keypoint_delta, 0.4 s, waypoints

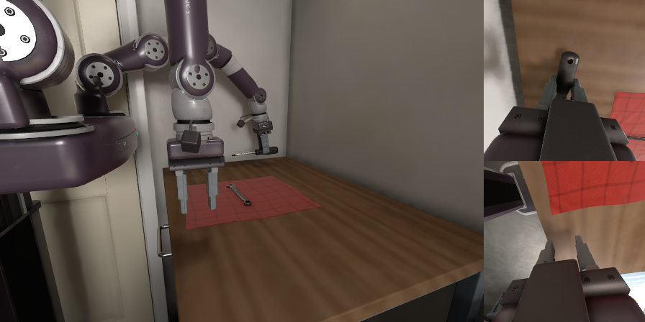R -84 182 405, -1 100 0, 95 1 32, 42. L 95 189 969, 16 98 9, 23 5 -97, 31. Base. Camera 1141, 0 24 97, 100 1 0

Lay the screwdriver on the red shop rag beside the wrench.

R500500500501500500501500500 L461498377477500486523502467
